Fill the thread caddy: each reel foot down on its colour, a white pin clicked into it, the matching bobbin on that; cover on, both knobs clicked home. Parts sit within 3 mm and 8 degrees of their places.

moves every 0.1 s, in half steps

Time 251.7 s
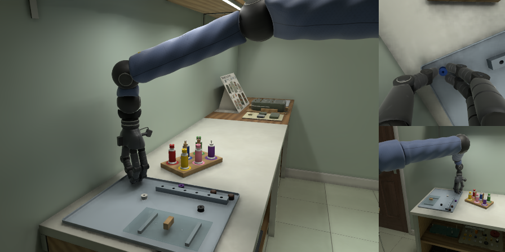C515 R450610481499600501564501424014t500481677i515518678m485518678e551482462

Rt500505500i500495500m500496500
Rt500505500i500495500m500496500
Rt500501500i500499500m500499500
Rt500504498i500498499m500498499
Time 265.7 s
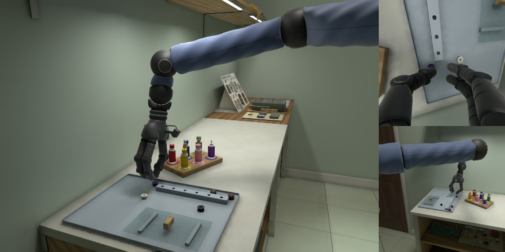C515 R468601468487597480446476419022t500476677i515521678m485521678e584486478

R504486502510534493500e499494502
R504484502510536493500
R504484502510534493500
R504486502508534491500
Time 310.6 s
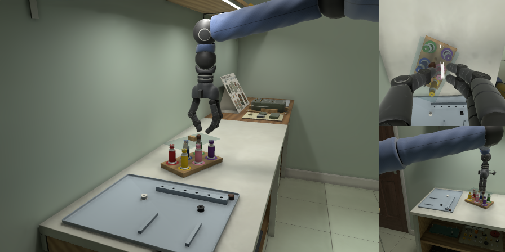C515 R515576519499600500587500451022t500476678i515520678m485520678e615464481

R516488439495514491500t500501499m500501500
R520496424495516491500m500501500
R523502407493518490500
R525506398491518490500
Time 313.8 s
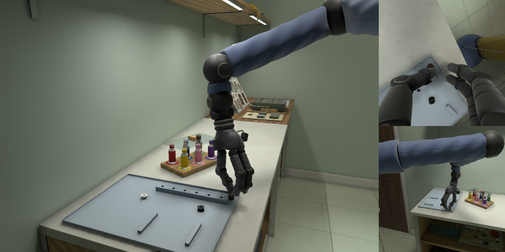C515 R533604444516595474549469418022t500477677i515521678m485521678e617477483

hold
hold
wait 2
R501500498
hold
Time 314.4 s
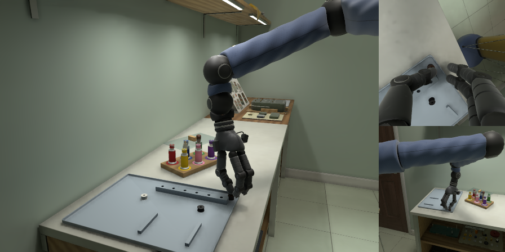C515 R533604444516595474549470418022t500477677i515521678m485521678e617477483

R502500496
R498500499
R492500508
R481500513
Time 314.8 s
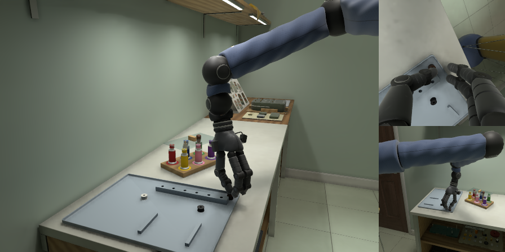C515 R532605445516595474549470418020t500479676i515521678m485521678e616477483

R469498515t500498501
R460498515t500497501
R458500516
R455498517t500496501
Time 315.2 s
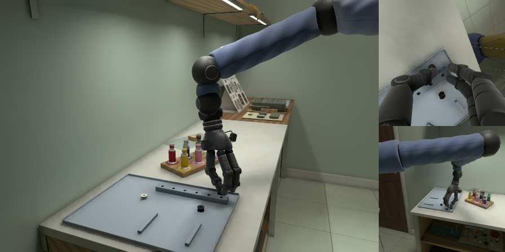C515 R525605449516595474549469418019t500480676i515521678m485521678e609477483

R455498517t500495502
R453498517t500495502
R453500517t500495502
R453500517
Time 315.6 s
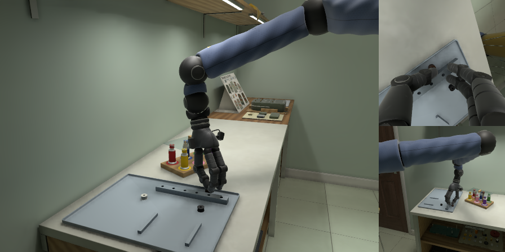C515 R514605453516595474549469418020t500479676i515521678m485521678e601477481

R454500519t500494502
R454498519
R455498517t500493502
R453500517500500500500
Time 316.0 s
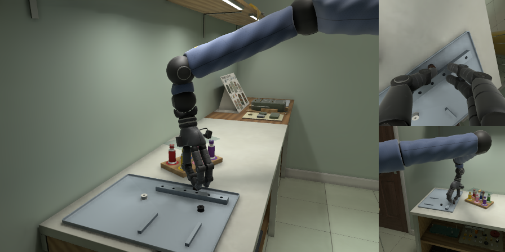C515 R506604457516595473549469418021t500478676i515521678m485521678e592477479

R455500517
R453500517t500493502
R455498517
R455498517
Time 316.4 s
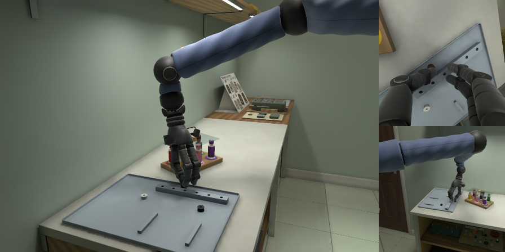C515 R495604462516595473549469418022t500477677i515521678m485521678e582477476

R455500517t500494502
R453500517
R455500517
R456500516
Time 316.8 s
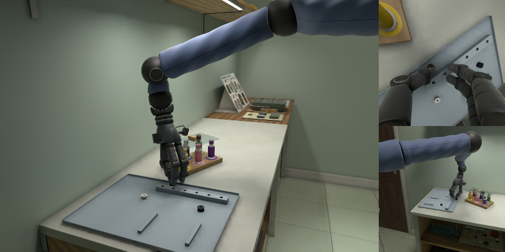C515 R487604465516595473549469418022t500477677i515521678m485521678e573478473

R455500517
R455500517t500495502
R455500517
R455500517
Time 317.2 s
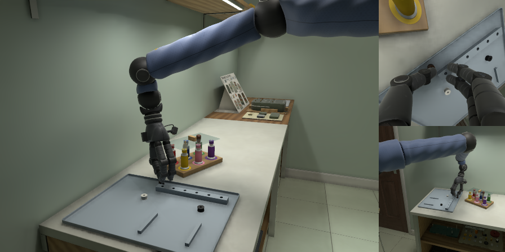C515 R476604470516595473549469418022t500477677i515521678m485521678e562479468

R456500516
R459498513
R462498507
R471500502
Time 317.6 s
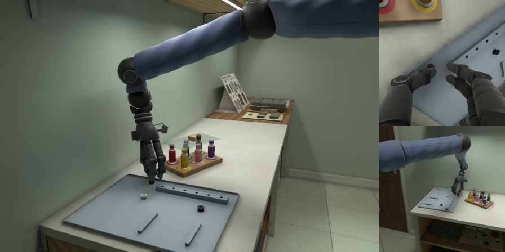C515 R467604473516595473549469418023t500476677i515521678m485521678e552480463

R477500497t500496501
R487500494
hold
Rt500497501
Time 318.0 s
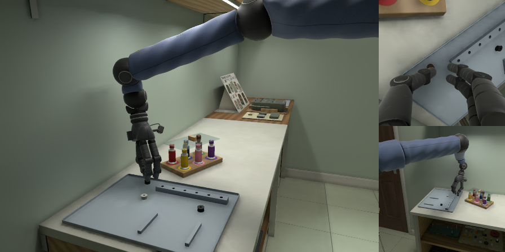C515 R465604472516595474549469418023t500476677i515521678m485521678e549481460

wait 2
Rt500498500
R503498497
R503490497
R503478497t500499501
R500470500508492506500t500501500
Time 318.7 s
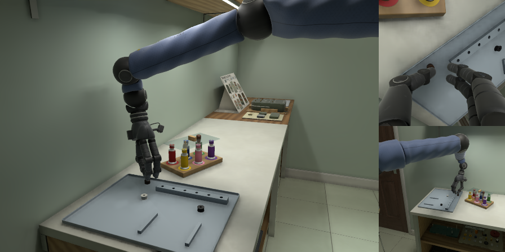C515 R465603472516595473549469418024t500474677i515521678m485521678e549480461

R498468504519484513500t500503500
R495468507523480517500
R493470510524478519500
R492476509524476519500
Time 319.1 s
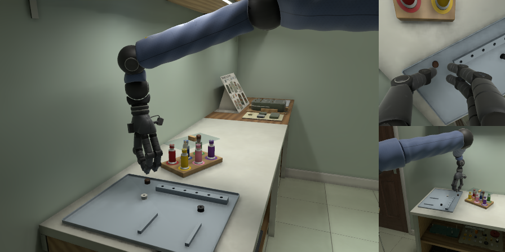C515 R463598474509599487560484422022t500477677i515521678m485521678e558473465

R494484508522478520500
R496496505515484515500
R502506501
R501508498
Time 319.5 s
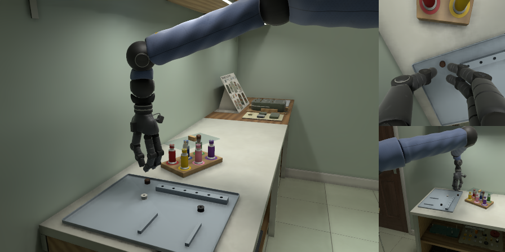C515 R462596476499600501571502430021t500477677i515521678m485521678e565470468

R502506496
hold
hold
hold
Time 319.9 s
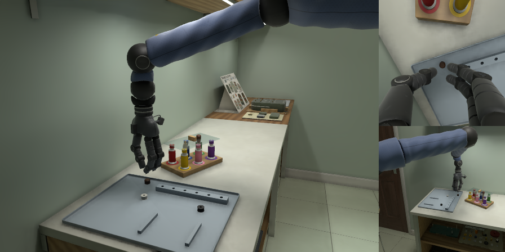C515 R462598477499600501571502429021t500477677i515521678m485521678e565471469

hold
R501510498
R500524500
R502538501
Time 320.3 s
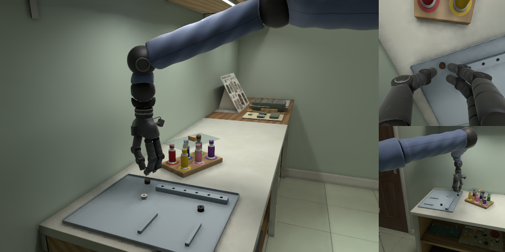C515 R462600477499600501571502429021t500477677i515521678m485521678e564472468

R503540499
R503536499
R502526496e487514494
R502514496e487512494
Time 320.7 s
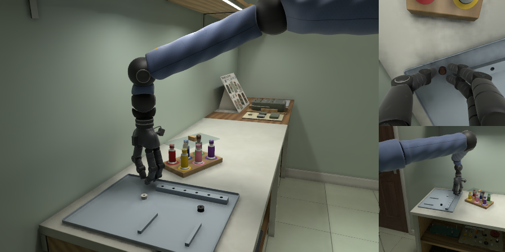C515 R462608477499600501571501429021t500477677i515521678m485521678e563476468

R502506496e489510495
R501502498e493510497
Re491508496
hold
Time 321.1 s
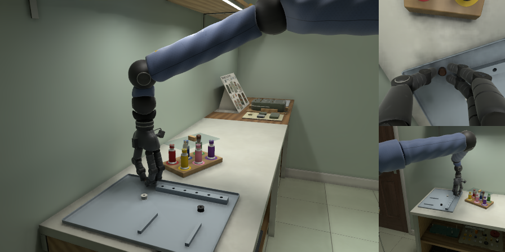C515 R462610477499600501571502429021t500477677i515521678m485521678e562477468

Rt500500499
Rt500505499i500496500m500496500
Rt500506500m500495500
Rt500505500i500495500
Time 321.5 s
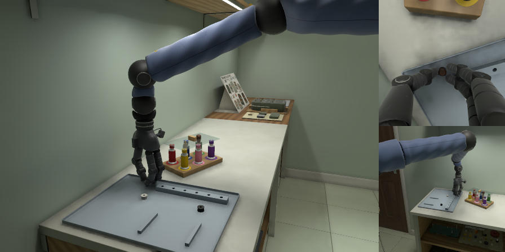C515 R462610477499600501571501429016t500481676i515519678m485519678e562477468

Rt500504500i500495500m500495500
Rt500505500m500495500
Rt500501500i500499500m500495500
Rt500502499i500499499m500499499
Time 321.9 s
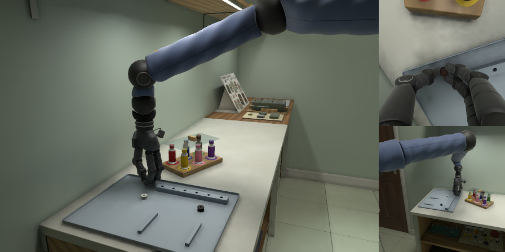C515 R462610477499600501571502429009t500484677i515516678m485515678e562477468

Rt500504497i500496498m500498498
Rt500506497m500497498
Ri500496499
hold
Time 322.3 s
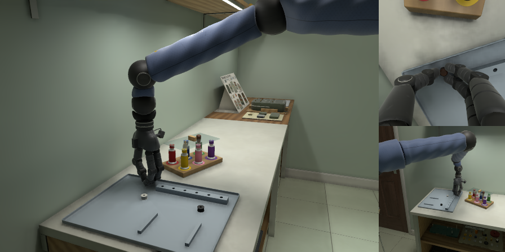C515 R462610477499600501571502429008t500485676i515515677m485515677e562477468

hold
R501486498
R501474498
R504464500500502500500
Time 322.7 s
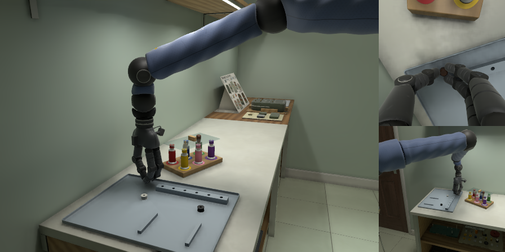C515 R462607477498600501571502429008t500485676i515515678m485515677e563476468

R509460504500506500500
R518452514500510500500
R526444526500512500500
R538436538501514498500
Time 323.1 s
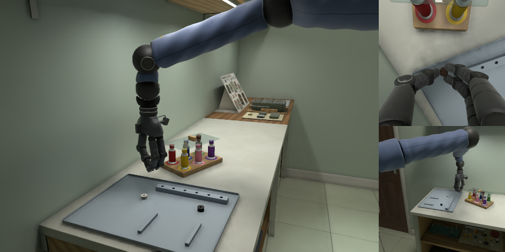C515 R465599480498600501566502425008t500485676i515516678m485515677e568472470

R548432550501516498500
R554430556500518500500
R559432561500520500500
R559436561501520498500e545480513
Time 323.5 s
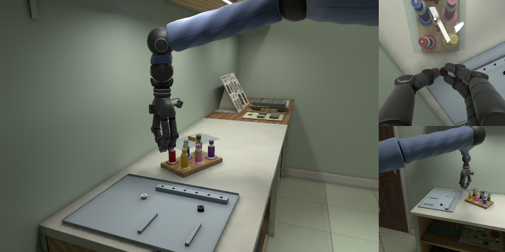C515 R477584494498600501555502416008t500485676i515516678m485515677e581467474

R559440561501518498500e544478510
R555450559501518498500
R553462554501518498500
R543476545501516498500
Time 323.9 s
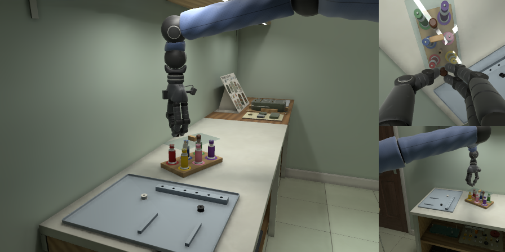C515 R487575505499600501545502411008t500485676i515516678m485515677e591463477

R537492536500514500500
R524508524500512500500
R514520513501510498500
R507522503
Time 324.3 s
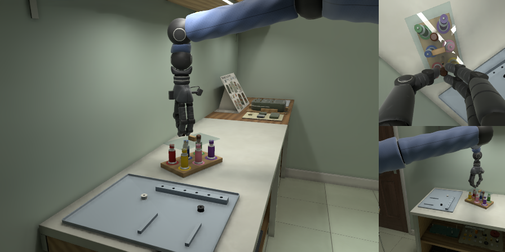C515 R493578511499600501536501407008t500485676i515516678m485515677e595465478

R503516499
R502508496
R502502496
hold
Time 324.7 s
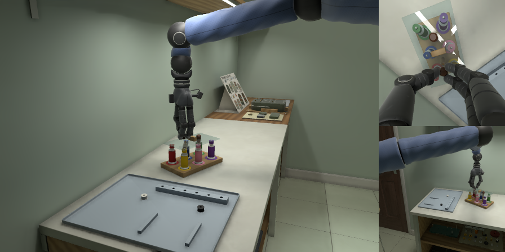C515 R493580511500600501536502407008t500485676i515516678m485515677e595466478

hold
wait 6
R504498500
R506500501
R508502501
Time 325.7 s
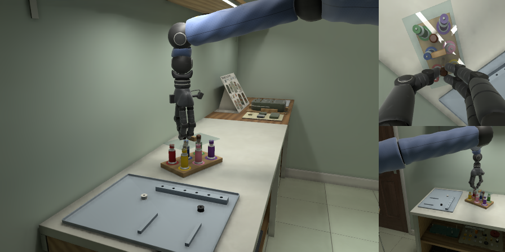C515 R494580511500600502536502407008t500485676i515516678m485515677e595466479

R508502501
R508502501
R506502501
R504502500
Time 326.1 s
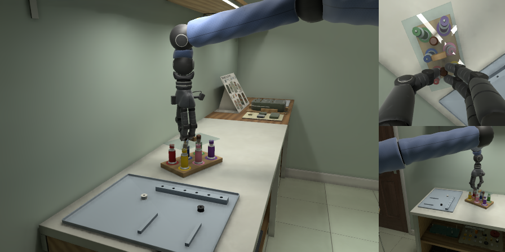C515 R495582512500600501536502407008t500485676i515516678m485515677e596467479

R503504499
R502506496
R502508496t500504499i500495498
R502508496
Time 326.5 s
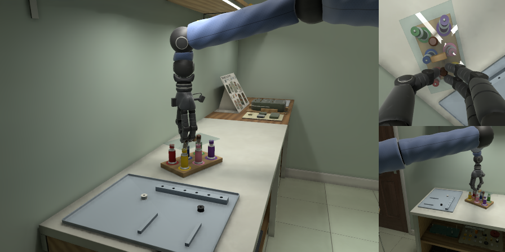C515 R495584512500600502536502407008t500484676i515515678m485515677e596468479

R501506498e492506499
R502496496e494506499
hold
hold
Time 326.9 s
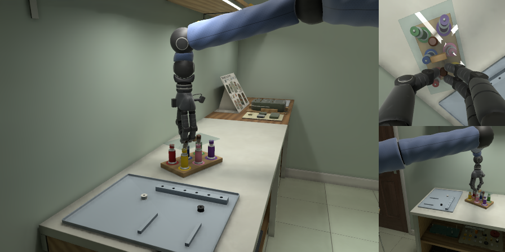C515 R495584512500600502536502407008t500484676i515514677m485515677e596469479

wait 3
Ri500497499
Rt500502499i500499500m500499500
Rt500499500i500501500m500501500
Rt500498500i500502500m500502500
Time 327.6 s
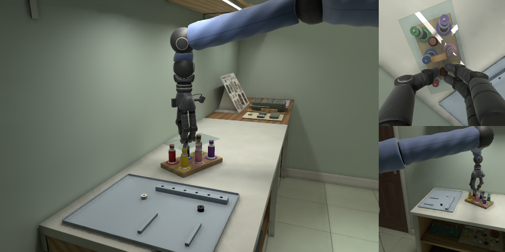C515 R495584512500600502536502407010t500483676i515515677m485516677e596468479

Rt500497500i500503500m500503500
Rt500497500i500503500m500503500
hold
Rt500498500
Ri500501500m500501500
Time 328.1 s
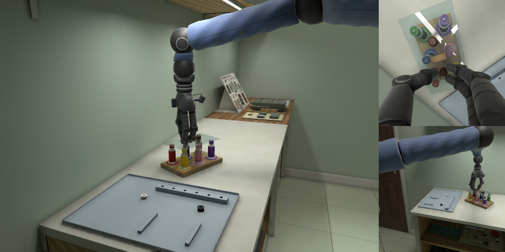C515 R495584512500600502536502407016t500480676i515518677m485519677e596468479

R501488498t500499500
R501476498t500499500i500501500
R501470494
R504472491
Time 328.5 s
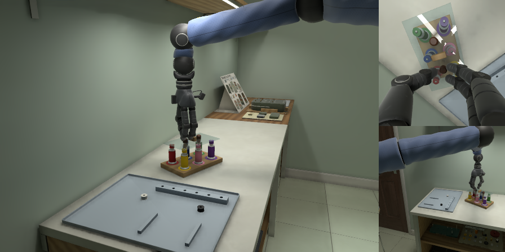C515 R495580512499600502536502407018t500479676i515519677m485519678e597467479

R508478482m500501500
R511488470
R513496466
R512502473
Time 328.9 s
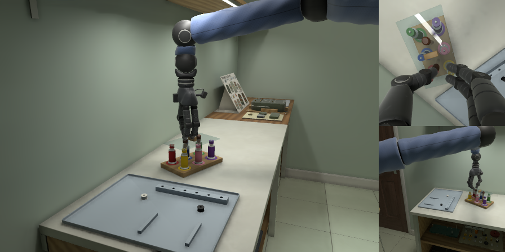C515 R497579507499600502536502407019t500479676i515519677m485520678e600467480

R508502482
hold
hold
hold
R501498498
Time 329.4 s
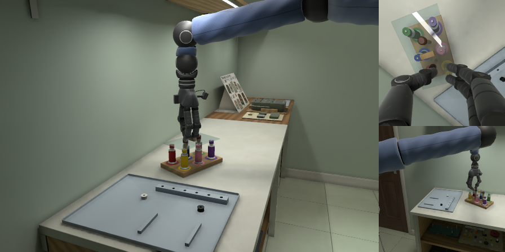C515 R498580505500600502536502407019t500479676i515519677m485520678e601467480

R502502496
R502504496
R502504496
R501506498
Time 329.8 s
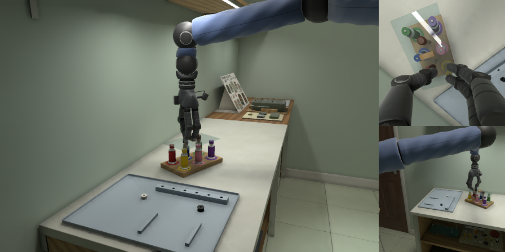C515 R498580505500600502536502407018t500479676i515519677m485520678e601467480

R501508498i500501501
R502510496t500499501
R502512496
R502512496
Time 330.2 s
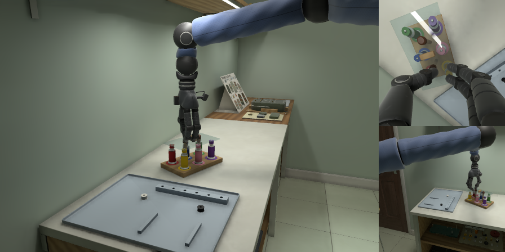C515 R498581506499600502536503407018t500480676i515520678m485520678e601468480

Rt500497502
hold
hold
R502498496
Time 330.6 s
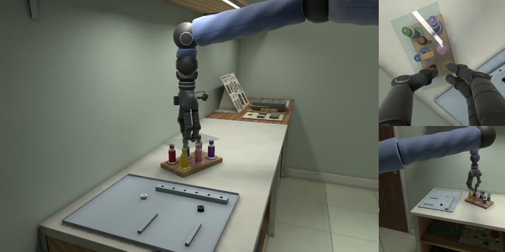C515 R498581506499600503536503407018t500480676i515520678m485520678e601468480

R504484495t500496503
R506460496
R512438492t500495500i500504500m500504501e512480499
R526430485t500489499i500512500m500512501e526478500
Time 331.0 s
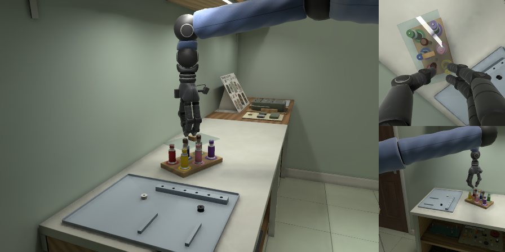C515 R499573505499600502536502407025t500475678i515522678m485522678e603465480

R545440478500500500500t500490498m500513500e542482503
R562454473i500509500
R571466468m500504500e567492506
R570480470e562490503
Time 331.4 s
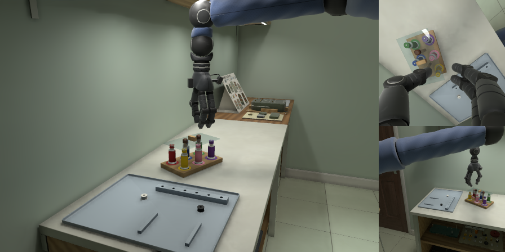C515 R512564499498600502536503407044t500466676i515533678m485533678e617462481

R560488472e556498503
R547494477e540508502
R531496483
R517496490
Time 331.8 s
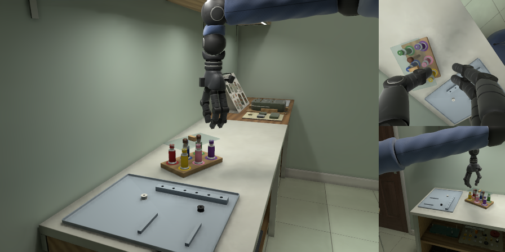C515 R520564496499600502536502407045t500466676i515533678m485533678e627463481

hold
hold
hold
hold
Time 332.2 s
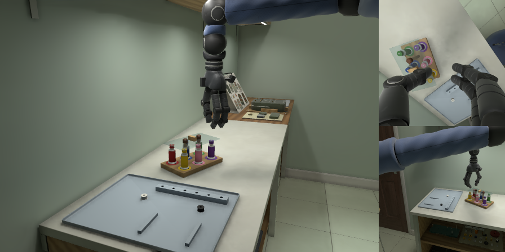C515 R521564496499600502536502407045t500466676i515533678m485533678e627463481

hold
hold
hold
hold
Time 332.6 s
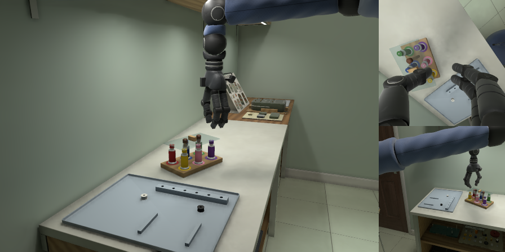C515 R521564496499600502536502407045t500466676i515533678m485533678e627463481

hold
hold
hold
hold
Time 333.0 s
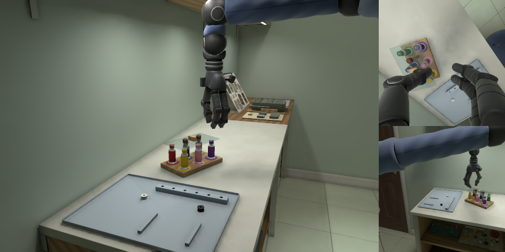C515 R521564496499600502536502407045t500466676i515533678m485533678e627463481

done
